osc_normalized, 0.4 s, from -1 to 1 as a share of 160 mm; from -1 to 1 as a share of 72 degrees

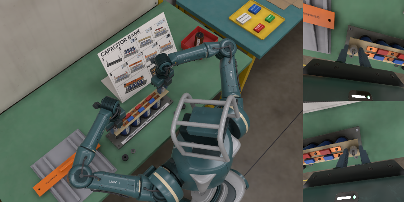R 401 -142 113, -1 0 -100, 3 -100 0, 33. L 396 167 111, 0 2 -100, 2 -100 -2, 32. Base. Camera -193 475 1394, 39 -35 -85, -69 -72 -1

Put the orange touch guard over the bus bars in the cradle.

[0.000, 0.000, 0.029, 0.000, 0.000, 0.000, 0.40, 0.000, 0.000, 0.087, 0.000, 0.000, 0.000, 0.40, 0.000, 0.000, 0.000]
